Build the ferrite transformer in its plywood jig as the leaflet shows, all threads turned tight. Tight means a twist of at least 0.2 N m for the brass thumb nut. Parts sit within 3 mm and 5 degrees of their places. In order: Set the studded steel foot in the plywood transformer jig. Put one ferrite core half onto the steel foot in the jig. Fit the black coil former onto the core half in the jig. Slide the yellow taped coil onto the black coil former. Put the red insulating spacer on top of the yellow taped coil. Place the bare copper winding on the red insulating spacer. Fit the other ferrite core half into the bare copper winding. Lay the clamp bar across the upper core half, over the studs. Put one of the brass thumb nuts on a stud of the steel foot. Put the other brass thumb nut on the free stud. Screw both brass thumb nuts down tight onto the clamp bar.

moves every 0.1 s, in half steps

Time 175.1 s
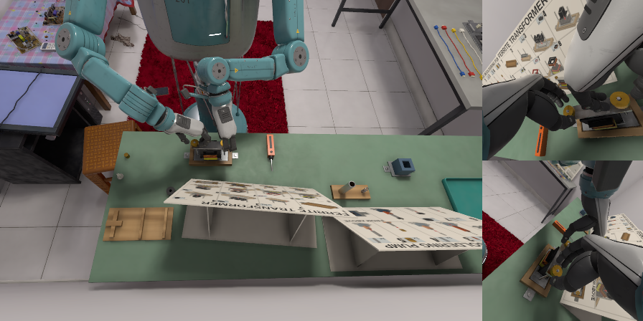C564 R471663345500600500600500500030t515524625i524569625m506569625e394618390 L494662345499600499455500589030t515475625i524431626m506431625e544631406

R500512500 L500514503502486499500
R500508500500498500500
L500504500
R500500500
hold
hold
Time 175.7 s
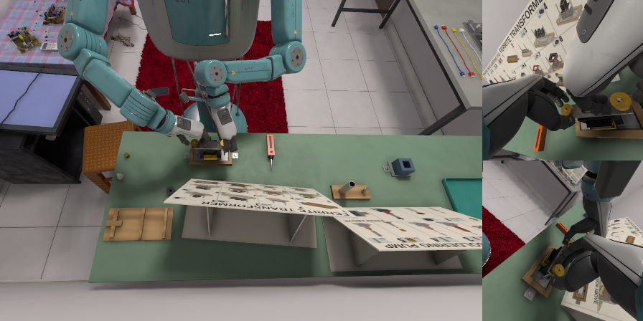C564 R471664345500600500600500506030t515524625i524569625m506569625e396618390 L495664346500600500449500586030t515475625i524431626m506431625e542632407

R500500500
Rt500506500i500496500m500495500 Lt500494500i500506500m500504501
hold
Rt500506500i500496500m500495500 Lt500494500i499506500m500505500
Rt500501500i500496500m500497500 Lt500497499i499502499m500501499
Rt501507498i499498500m500498499 Lt501492497i499503498m500502498
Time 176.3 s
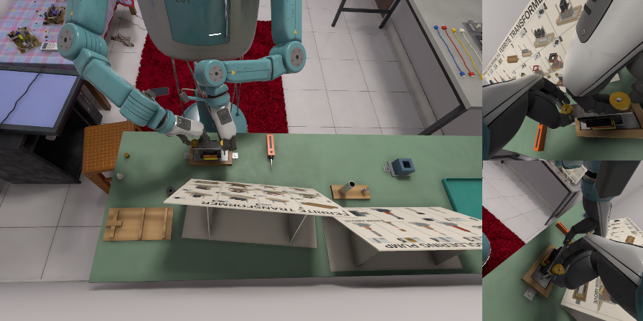C564 R470664345500600500600500506020t515529625i524564625m506564625e396618390 L494664346500600500449500586021t515471625i524437625m506435625e542632407

Rt501516495i499495498m500494497 Lt500497499i500501500m500502500
R500500500500520500500t502518494i499494498m500493497 L500498500500520500500t500495499i500502500m500501500
R500500500500560500500t501517495i499493498m500492497 L499498498500562500500t501488497i500505499m500504499e562486505
R502500499500594500500t502517495e467540539 L499500498500594500500t502481494i499509497m500507497
R502500499500608500500t502518494i498492498m499491497 L502498499500608500500t501481494m500507497
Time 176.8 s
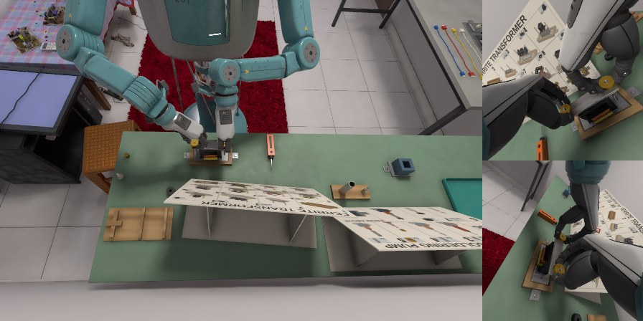C564 R470664345500600500591501459016t515532624i524563625m507563625e391622394 L494664346501600500495500600017t516469624i524439625m506437625e552629408

R502500499500610500500t502517495i499493498m499492497 L502498499501610502500t500484495i499506498
R502500499500612500500t502515495i499494498 L502498499501612502500t500486496
R502500499500612500500t502514496m500494498 L502500499500612503500m499506498
R502500499498608501500t502513496i499495498 L502500499500608503500t499487496i499505499e536440477
R500500497498604501500t502512497i499496499m500495498e579520509 L502498499500602503500i499504499m500505498
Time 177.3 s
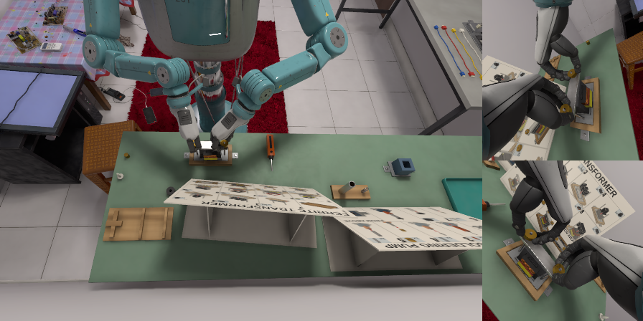C564 R471664345500600501526501403016t514531624i524563625m506563625e400633401 L494664346501600500575499566017t516469624i524439625m506437625e568617406

R499500498498602501500 L502498496501600502500t499488497
R499500498500600503500t502512497 L500498497501600502500t499489497
R500500500500574503500t502511497 L499498498500576503500t499490497i499504499m500505498
R500500500500536503500 L497498500500536503500
Rt502510497i499496499m500496498 L497498500t499491498i499503499
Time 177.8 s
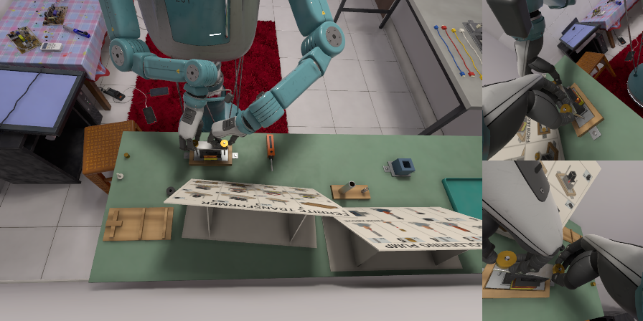C564 R471664345500600500456500410017t515531624i524563625m506563625e419634403 L495664346500600500600500503017t516470624i524439625m506436625e562612399

L496498498500502500500m500504499
Rm500496499
Lt498490497
Lt498491498m500503499
Rt501511497m500494498 Lt498492498i499502500
R497500497 Lm500502499
Lt498493498i500501500
Rt501510497m500495498 Lt498494498
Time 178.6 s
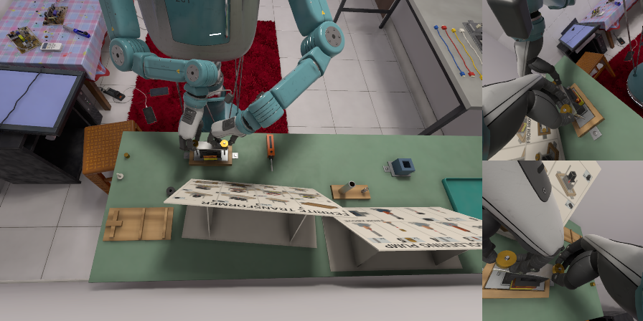C564 R471664345500600500457500410017t515531624i524563625m507563625e419633403 L494664346500600500600500502019t515471624i524439625m506437625e562612399

Lm500502499
Lt498495498i500500499m500501499
Rt501507498i500497499m500497499 Lt499496499
Rt500502500i500499500m500499500 L499498498t500499500i500501500m500501500
R498498501t500499500i500501500m500501500 L499496498t500501500i500500501m500499500
R500496500t500499500i500502500m500502500 L500494500t500501500i500499500
R500494500499498498500t500499500i500503500m500503500 L500494500500496500500t500501500i500498500m500498500
R500488500499486498500t500499499i500503500m500503500 L501490502500484500500t500502500i500497500m500497500
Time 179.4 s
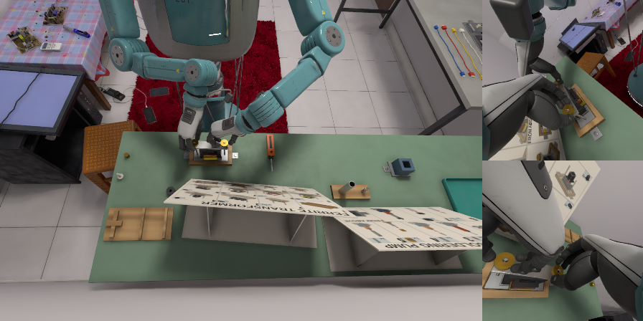C564 R470664345500600500457500410023t515527625i524565625m507565625e419633403 L494663346500600500600500503023t515473625i524436625m506435625e562611399

R500486500500466500500t500498499i500504500m500504500 L501486502500468500500t500504500i500494500m500495500
R500490500501436502500i500502500e438496489 L500490500500438500500t500503500m500497501
R500496500502412499500t500498500e414492489 L500498500502414499500e527532538
R500498500502402499500i500501500m500501500 L498500501500402500500
R501498502502400499500 L500500500500398500500
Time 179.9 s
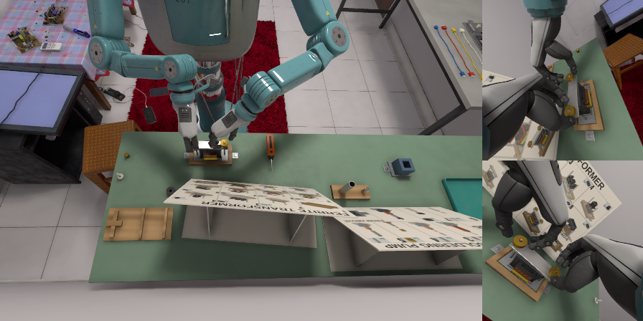C564 R470662345499600500516500401029t515525624i524568625m507569625e403632400 L494662346501600501581499558031t515476625i524431625m506431626e568616406

R501500502502396499500 L500498500498396501500e480544520
R500500500502390499500 L500500500498392501500
R499500498500388497500 L499500498500386500500
R499500498500388497500 L499500498500386500500
R499502498502392499500 L500502500499392498500
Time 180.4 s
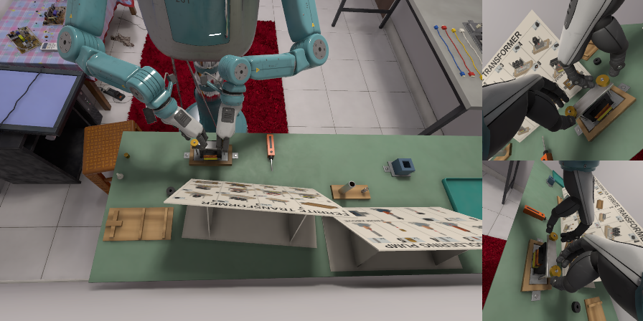C564 R470662345499600500591501459029t515525624i524569625m507569625e390622394 L494661345499600500496500600031t515476625i524430625m506431626e556628408

R502504499502412496500e525462468 L500510503500412497500
R503510500502438496500 L500514503500436497500
R500512500500468500500 L500516503502466499500
R500514500 L498514501502488499500
R502508499500498500500 L500508500
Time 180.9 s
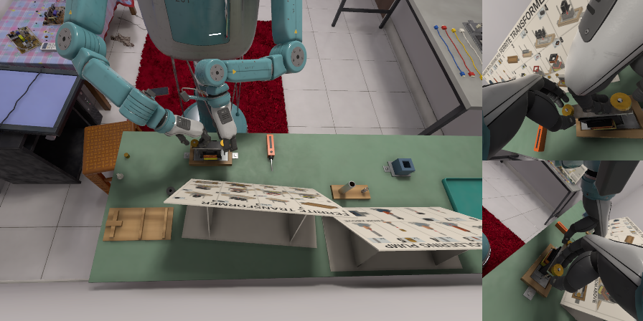C564 R470664345500600500600500505029t515525624i524569625m507569625e396617390 L495664346499600500449500586031t515476625i524430625m506431626e542631407

hold
hold
hold
Rt500504500i500496500m500495500 Lt500493500i499505500m500506500
hold
Rt500504500i500496500m500495500 Li500505500
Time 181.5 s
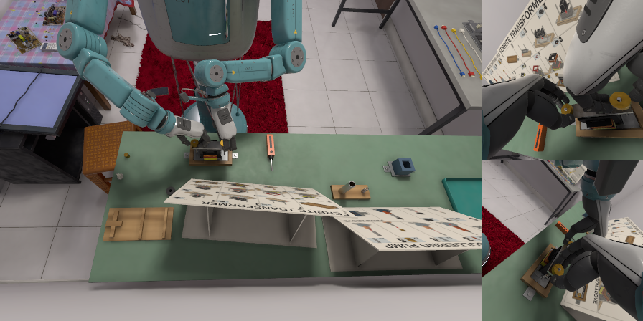C564 R471665345500600500600500506023t515527624i524566625m507565625e396617390 L494664346500600500450500586022t515472625i523435625m506436626e542632407

Rt500504500i500496500m500497500 Lt500497499i500501500m500501499
Rt501503499i500499500m500499499 Lt501491497i500503499m500503498
Rt502514496i499495498m499494497 Lt501486495i499505498m500506497
Rt503523492i498490497m499490495 Lt501485495
Rt502523492i498490497m499490496 Lt501482495i499506498m499508497
R501500502500524500500t502523491i498489496 L500498497500524500500t501481494i499507498m499509496e527492498
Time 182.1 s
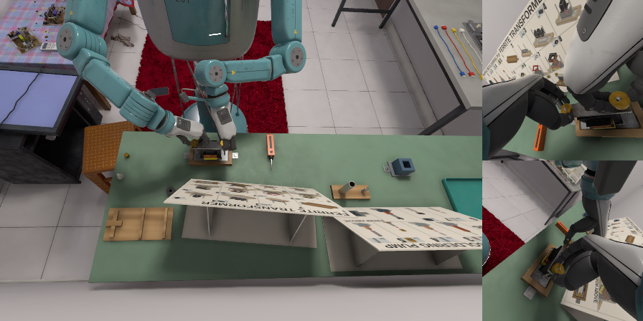C564 R470665345500600500600500506016t515531623i524563625m506561624e396617390 L494664346500600500450500586018t516469624i523437625m506437625e542632407

R501500502501566502500m500491496e468528527 L500498497500566500500t501480493
R501500502500596500500t503520493i498490497m500493497e468544540 L500498497500596500500i499508497m500510496
R501500502500606500500t504518494 L502498499500608500500t501481494i499507498m500509497
R501500502500610500500t504517494i499491497m500494498 L502498499498612501500t501482494
R503500500499614498500i499492497 L499498498500614503500i499506498m500508497
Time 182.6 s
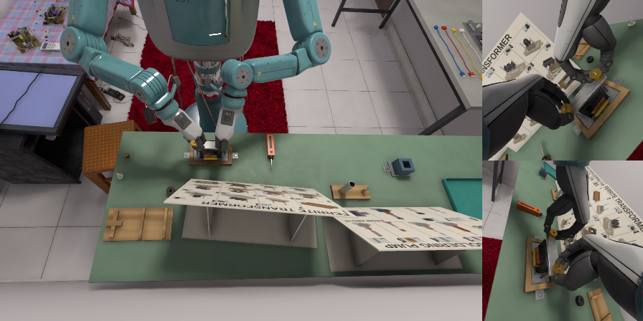C564 R470665345499600501574501433016t514531623i523563625m506561624e391626398 L494665346501600500527499596017t516469624i524438624m506438625e562625409

R503500500497612500500t503516495m500495498 L499500498501612502500t501483494m500507497
R502498499497606500500t503516495i499493498 L499500498501604502500t501484495i499505498e530440474
R502498496500600500500m500495498e580518508 L500498497500598503500t500485496i499505499m500506498
R502500496500598500500 L500498497500598503500
R502498499498598501500 L499498498500598503500t500485495m500507497
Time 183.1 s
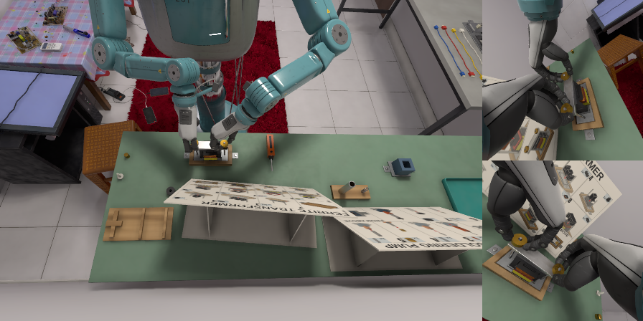C564 R470665345501600501490501401016t513530623i524562624m506561624e409634402 L495664346501600500594499535017t515469624i523437625m506437625e567612403

R500498500498576501500 L497498500500574503500
R500500500500538503500 L497498500501536502500t500487496i499505498m500506497
Lt500488497i499504499m500505498
L497498500500502500500
Lt500487496
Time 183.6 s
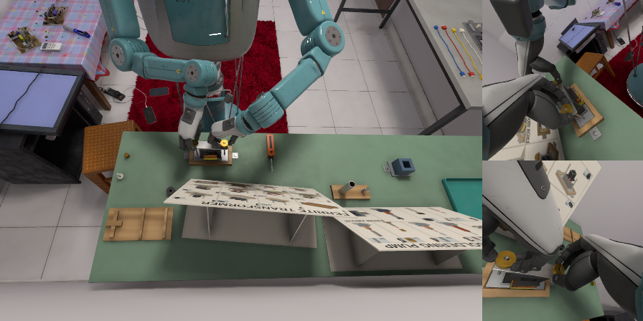C564 R470665345500600500457500410016t513531623i524562624m506562624e419634403 L494664346500600500600500502018t515470624i523437625m506438625e562611399

Rt505515495i498494498
Rt504509498i499497499m500497499 Lt500488497i500504499
R499498498t502504499i500499500m500499500 Lt500494498i500502499m500502499
Rt499500500i501500500m500501500 Lt500501500i499500500m500499500
R500496497t499500500 L500496500t500501500i500499500
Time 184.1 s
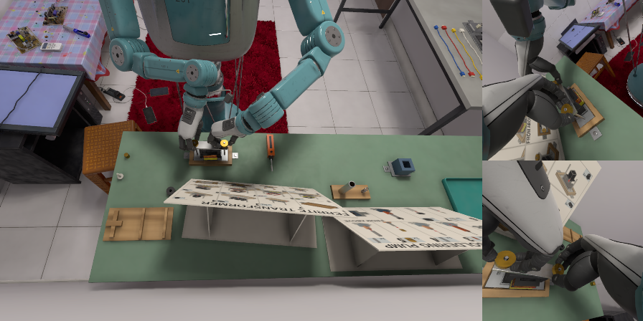C564 R470665345500600500457500410019t514529624i524563625m506562625e419634403 L494664346500600500600500502019t515471624i523437625m506437625e562611399

R502494499t499499500i500501500m500502500 L500492500t500501500i500498500m500498500
R501488502500492500500t500499500i500503500m500502500 L500490500500490500500t500501500i500497500m500498500
R500484500500478500500t500498499i500504500m500503500 L500486500500478500500t500503500i500496500m500496500
R500488500500452500500i500502500e450498490 L501488502500452497500t500503500i500497500
R500494500500424500500t501498500i500502500m500503500e421496488 L501494502500424497500i500498500m500497500e533520532
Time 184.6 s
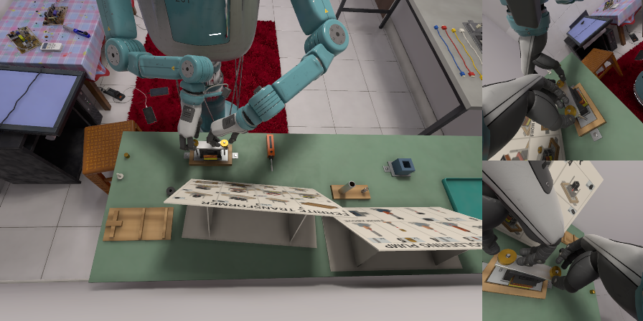C564 R471662345500600500473500404025t513526623i524567625m506566624e414633402 L495661346501600500598499520027t515474624i523433625m506433625e566611400

R498498501502406499500t502498501m500503501 L498498501500406500500i500498500e522542541
R498500501502400499500i499502501 L500500500500400503500
R500500500502398499500 L500500500498398501500i501499500m501499500
R500500500502394499500 L500500500500394500500
R500500500502388499500 L499500498500388500500
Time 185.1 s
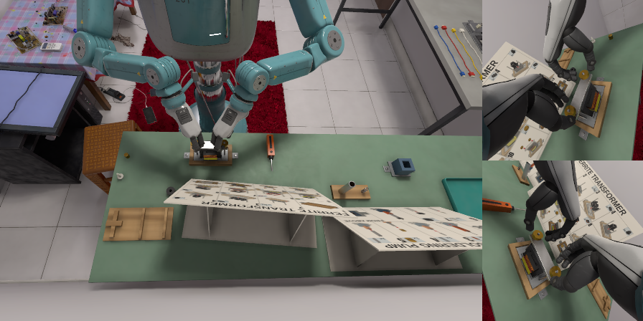C564 R471662345499600500559501419029t515524624i524569626m506569625e394628398 L495661346500600501546499589030t515475624i524431625m506431625e566621408

R497500500500386497500 L499500498499386498500
R499500498502388496500 L499500498499386498500
R500502497502402496500e517456464 L500504500499400498500
R502508499500424497500 L501512502502424499500
R500514500500454500500 L501516502502452499500
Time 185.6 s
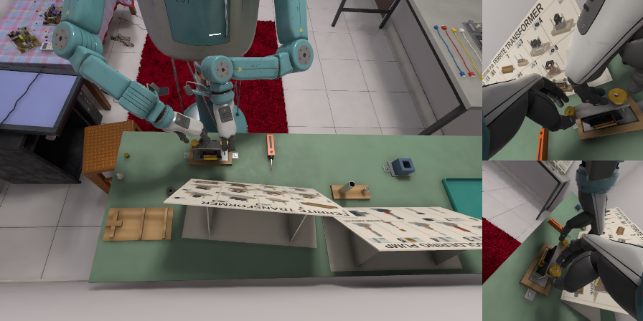C564 R470662345500600500600500496029t515524624i523569626m506569625e393617390 L494662345499600500458500591030t515476624i524431625m507431625e546630406

R501514502500478500500 L500516503500478497500
R500510500 L498512501
hold
hold
hold
Rt500503500i500496500m500497500 Lt500497500i500501500m500502500
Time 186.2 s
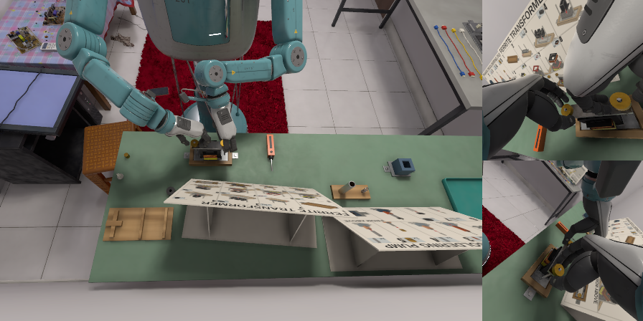C564 R470665345500600500600500506029t515524624i523569626m506569625e395617390 L494664346500600500449500586030t515476624i524431625m507431625e542631406

Rt500505500i500494500m500495500 Lt500495500i500504500m500505500
Ri500494500m500495500 Lt500495500
Rt500504500m500496500 Lt500496500i500504500m500505500
Rt501505499i500497499m500498499 Lt499500500i500504500
Rt502514496i499493497m500494497 Lt500492498i499502500m500502499
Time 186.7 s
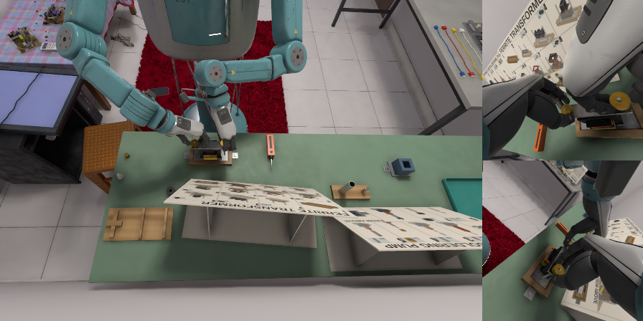C564 R470664345500600500600500506020t515528624i524563626m506563626e395617390 L494664346500600500449500586021t515472625i524436625m507436625e542631406

Rt502520493i499489496m500491496 Lt501482494i499505498m499506497
Rt502517494i499491497m500493497
R500498500500508500500t502517495i498490497m500492497 L502498499500508500500t502485495
R502500499501544502500i498490497 L502498499500544500500t502484495i499505498m500507497
R500500500501584502500t502516495e469538534 L500498497500582500500t502480493i499508498m500509496e582480509
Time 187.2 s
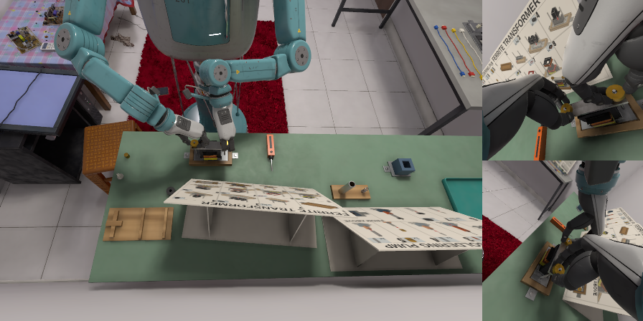C564 R470665345500600500600500493017t515530624i524562625m506563625e394618391 L494664346500600500461500592017t516469624i524437624m506437624e546631407

R500500500500604500500t502515496i499492498m499493498 L502498499500604500500
R500500500499608498500t502514496 L502498499501610502500t501479493i499509498m500510497
R499500498499610498500t503513496i499494498m500494497 L500498497501612502500m500509497
R502500499499614498500t503511497m500495498 L500500500500614503500t500480494i498507498
R500500497500610500500t503510497m500496498 L500500500500610503500t500483494i498506498m500507497e544440481
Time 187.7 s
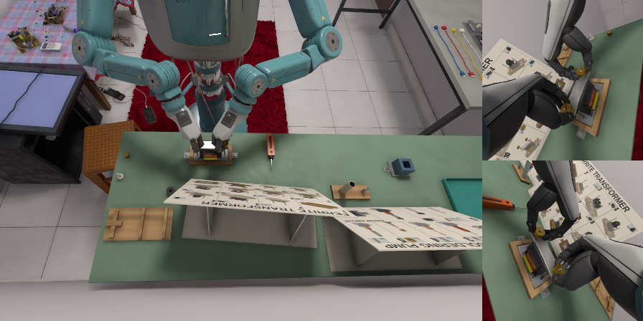C564 R470665345500600500542500409017t514530624i525561625m506562625e395630400 L494665346501600500563499578016t516469624i524438625m506438625e566621408

R500498497500602500500i498495499e574524510 L500498497500602503500t500485495i499505498m500506497
R500498497498598501500 L500498497501596502500t500487496i499504499m500505498
R500500497498598501500 L500498497501596502500t500488497
R500500500500590503500m500497499 L499498498500590503500i499504499
R500498500501556502500 L497498500500556503500
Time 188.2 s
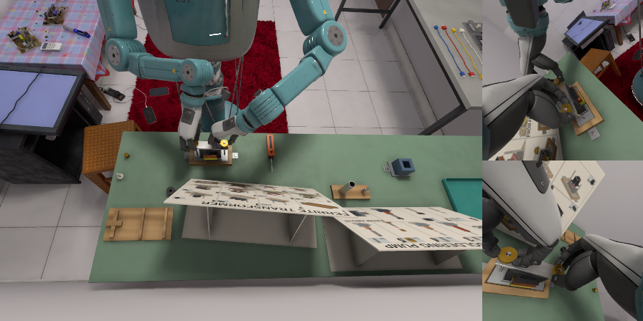C564 R471665345501600500460500408017t514530624i524562625m506562625e416634403 L495664346500600500600500506017t516469624i523437625m506437625e564612400

hold
L497498500500504500500t499489496
Lt499489497i500504499
Lt499490497i500503499m500504499
Rt502507498i499497499m500498499 Lt499493498i500502499m500503499
Rt501502500i500499500m500499500 Lt500498500i499500500m500501500
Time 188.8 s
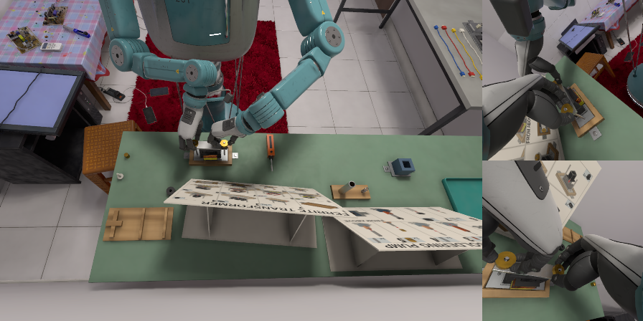C564 R470665345500600500457500410017t514529624i524562625m506562625e419634403 L494664346500600500600500502018t516470624i524437625m506437625e562612399

R500496500500502500500t500499500i500501500m500501500 L500496500t500501500i499499500m500499500
R500494500t500499500i500501500m500501500 L500494500t500501500i500498500m500498500
R501492502500498500500t500499500i500502500m500502500 L502492499499496498500t500501500i500498500m500498500
R501490502500484500500t500498500i500503500m500503500e482494492 L500488500499484498500t500502500i500497500m500497500
R500488500500466500500t500496500i500504500m500504500 L501486502500466500500t500503499i500497500m500497499
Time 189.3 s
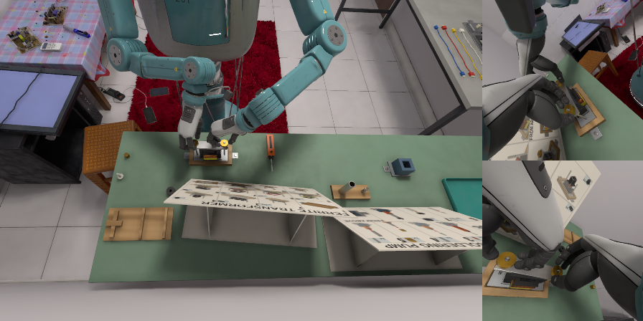C564 R471662345500600500464500407024t514526624i524565626m506565625e418633402 L494662346500600500599500510024t516473625i523434625m506434625e563611399

R499490498500438500500t500498500i500504500m500504500 L501492502500438500500t500503500m500497500
R498496501501414502500t501499500i500504500 L501498502500414500500t499502500i500498501e530530538
R498498501500402500500 L498500501500402500500m500498501
R498500501502398499500 L499498498500398500500e498544528
R500500500502396499500 L499498498500396500500
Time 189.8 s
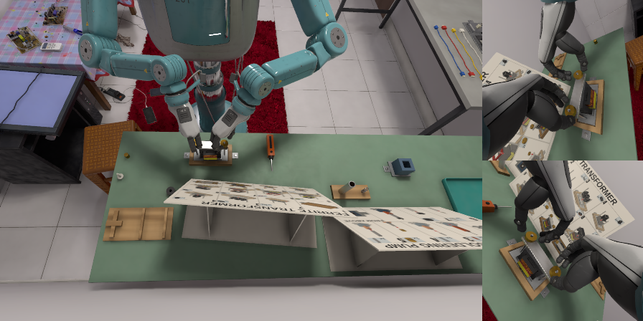C564 R471662345499600500542501409029t515525624i524569626m506569625e399631400 L495661346501600501562499578029t515475624i523431626m506431625e568617407

R500500500502392499500 L500500500498392501500
R499500498502388499500 L500500500498388501500
R499500498500388497500 L500502500500386500500
R500500497500392497500e507450462 L500504500502390499500
R500506497500412497500 L500508500500410497500
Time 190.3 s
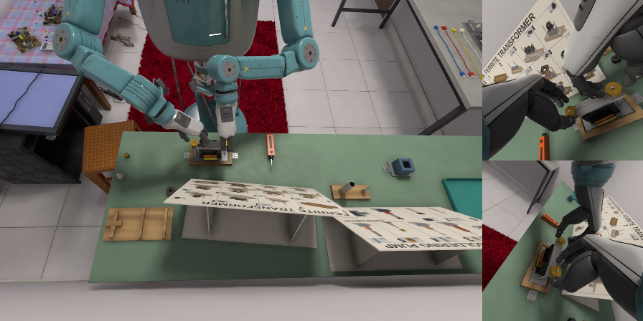C564 R470662345499600499599501485029t515525624i524569626m506569625e391619392 L494661346499600500469500595030t515475624i523431626m506431625e551629407

R502510499502438499500 L498514501500436497500
R501514502502466499500 L500516503500466497500
R500512500 L500514503
R500508500
hold
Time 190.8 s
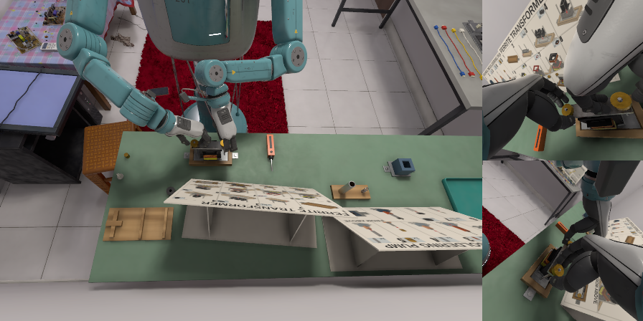C564 R471664345500600500600500506029t515525624i524569626m506569625e396617390 L495664346500600500449500586030t515475624i523431626m506431625e543631406

hold
Rt500503500i500496500m501498500 Lt500496500i501504500m500503500
Rt500505500i500494500m501495500 Lt500494500i501506500m500505500
Ri500494500 Lm500505500
Rt500501500m500495500 Lt500497499i500503499m500501499
Rt501507499i500497499m499498499 Lt501490497i499505498m500503498
Rt502516495i499493497m499495497 Lt502483495i498508497m500506497
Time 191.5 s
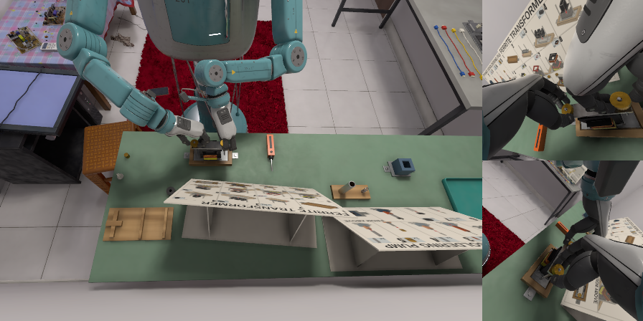C564 R471664345500600500600500506020t515528624i524563626m507563625e396617390 L494664346500600500450500586020t515471624i524437625m506436624e543631406

R500500500500506500500t502523492i498490496m499492496 L502500499500506500500t502480493i498509497m500508497
R500500500501544502500t502520493m500493497 L500500497500544500500t502479492i498510496m499507497e547488502
R503500500501584502500t502521493i498488497m500491497e466534534 L500500497500584500500t503479493i498511497m499508498
R503500500500604500500 L502500499501604502500t502480494
R502500499499608498500t503519494i499490497m500491497 L502500499501610502500m500507498
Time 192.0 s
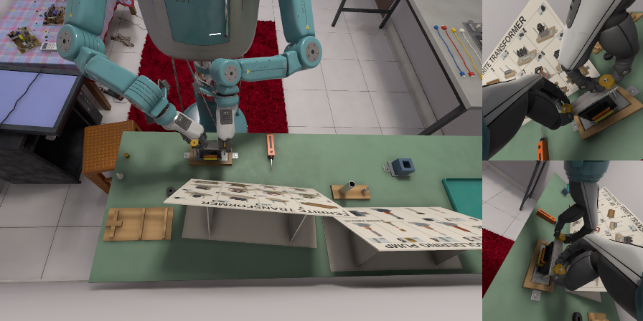C564 R470665345499600501590501457016t514531624i524561625m506563624e391623395 L494664346501600500497500600016t516469624i523438625m506439624e556627408

R500500497499610498500t504517494i499492497m500493497e521550534 L500500497501612502500t501482494i499509497m500505498
R500500497500614500500t503515496i499494498m500494498 L500500500501614502500t500485495i499507498m500504498
R500500497500610500500t503513496m500495498 L500500500500610503500t500488496i499506498m501502499e543442482
R500500497498602501500t503512497i499495499e570520508 L502500499500602503500t500490497i499505498
R500500497498598501500t504512497i499496499m500496499 L500500497501596502500
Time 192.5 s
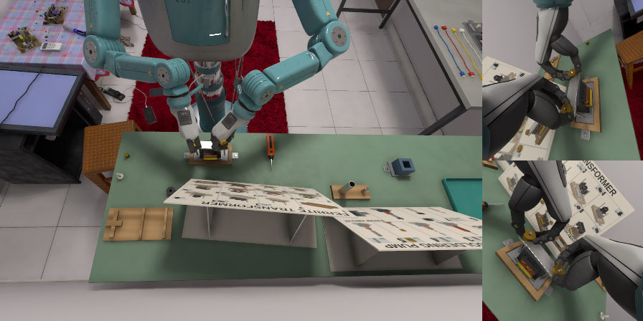C564 R471665345501600501516501401017t514530624i524561625m507563624e402633401 L495664346501600500581499558017t515469624i524437625m506437624e569614405

R500500497498598501500t504511497 L499500498501596502500i499506498
R500500500500590503500i499497499m499497499 L499498498500590503500t500487496i499507498m500504498
R500500500500556503500t503510498 L499498498500556503500t500486496i499508498m500505498
R500500500500522503500
Rm500497499 L497498500500504500500
